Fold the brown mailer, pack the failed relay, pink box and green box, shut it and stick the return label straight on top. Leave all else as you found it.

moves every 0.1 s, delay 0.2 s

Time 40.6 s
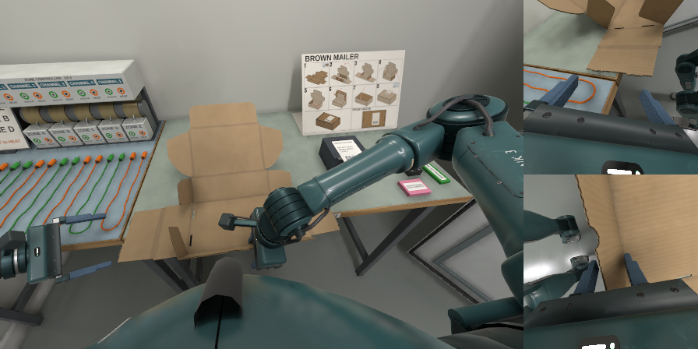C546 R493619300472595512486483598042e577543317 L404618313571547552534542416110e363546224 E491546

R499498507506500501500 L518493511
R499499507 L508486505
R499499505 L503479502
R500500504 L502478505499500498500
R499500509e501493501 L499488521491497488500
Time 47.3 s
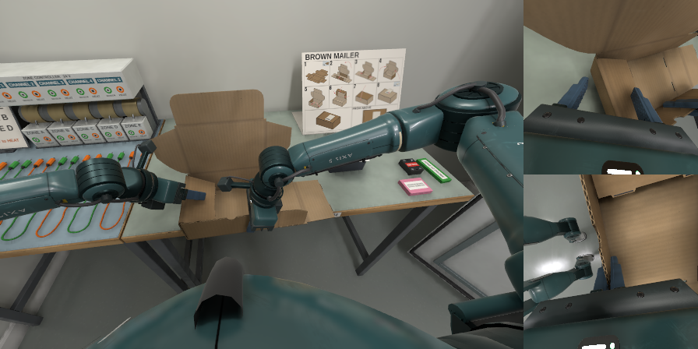C546 R491617315474596497486500599003e577539317 L453605336536579550591482463073e373545265 E491546

L501505500491478510500
L501510501490478509500
L502514500491479506500
L502517499493482504500
L502518499495488502500
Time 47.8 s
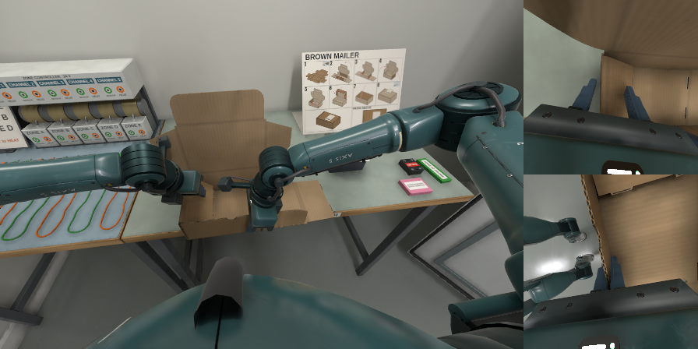C546 R491617315474596497486500599003e577539317 L454606336504590543600496499051e383544280 E492546

L502515500496494502500
L500508500498498501500
L500503499
hold
hold
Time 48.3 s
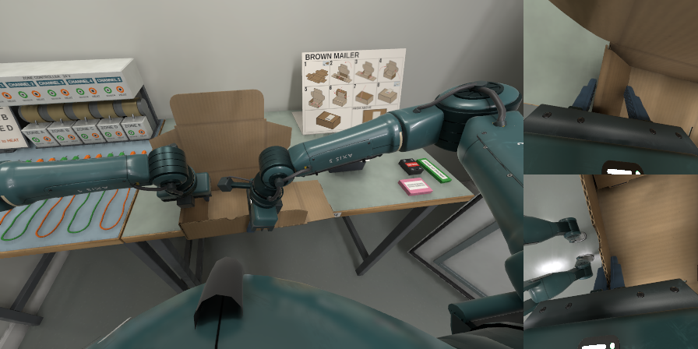C546 R491617315474596497486500599003e577539317 L454612336494593537599500515051e390548286 E491546

L498502500500500500460
L496503499500500500460
L493503499500500500460
L493502499499500500490
L493501499499500501490
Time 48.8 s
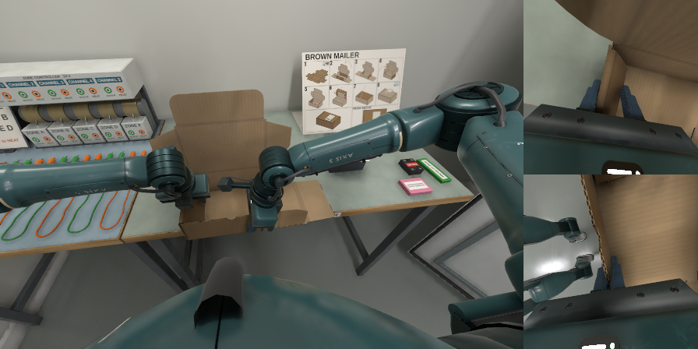C546 R491617315474596496486500599003e577539317 L453613336495593537599500515033e389548285 E492546

L491501499500500502490
L492501499500500501474
L493502500
L496502500
hold
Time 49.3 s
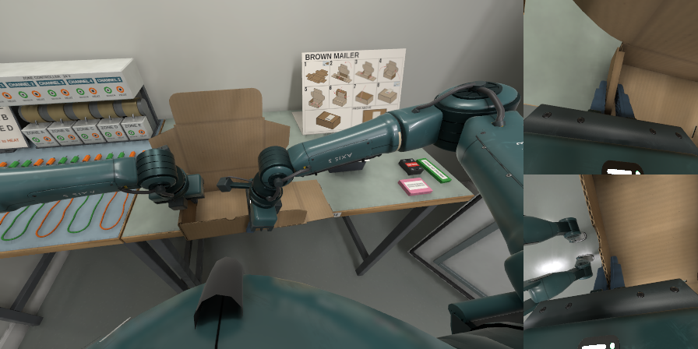C546 R491617315474597496486500599003e577539317 L450613335497593537599498515010e386548283 E491546

hold
L499507500500500502497
L499512500
L498517500
L498521500499499501508
L498524500e503507502
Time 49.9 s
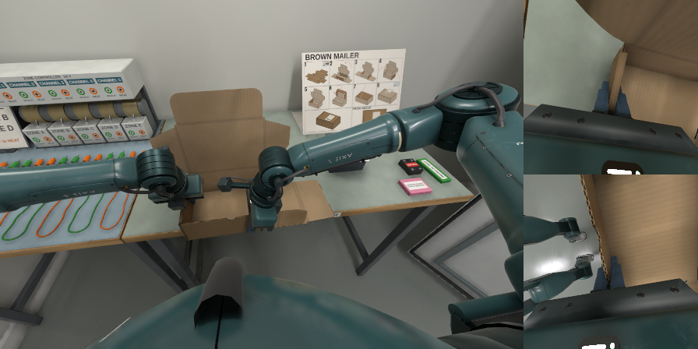C546 R491617315474596497486500599003e577539318 L450613336495592538599499514009e386548283 E492546

L498515501
L498513501
hold
L498512502
L498512502
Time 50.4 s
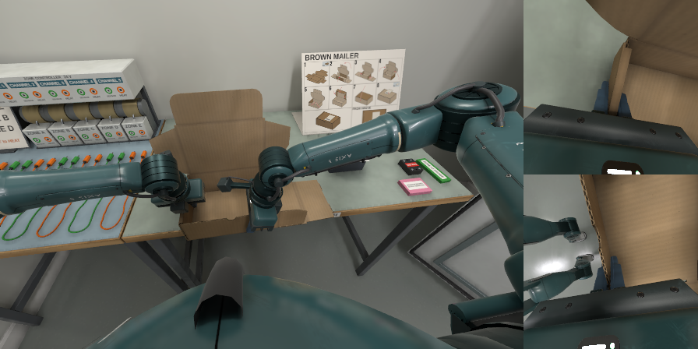C546 R491617315474596497486500599003e576539318 L450617335496593536599499514010e387549284 E492546

hold
hold
R500501501500500500500
hold
hold
